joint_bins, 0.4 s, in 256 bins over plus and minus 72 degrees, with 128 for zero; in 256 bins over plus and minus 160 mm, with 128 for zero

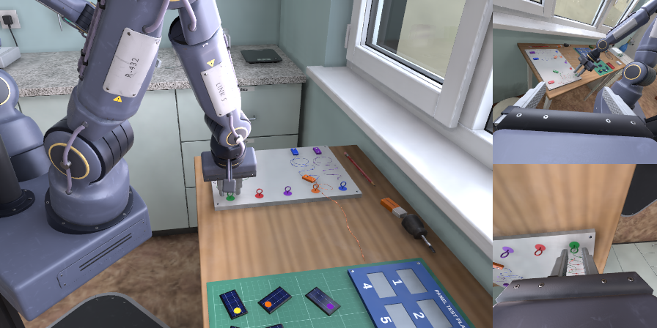R joints 68 16 35 138 -14 12 -69, 312 -294 21, 30 25 -92, -69 72 -3, 26. L joints -4 15 -8 115 54 70 73, 378 51 249, -4 -93 -38, -95 -7 29, 110. Torso joints 481. Camera -228 -743 500, 69 51 -50, 60 -80 0

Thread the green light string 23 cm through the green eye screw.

71 125 84 131 65 137 204 51 128 128 128 128 128 128 128 255 128
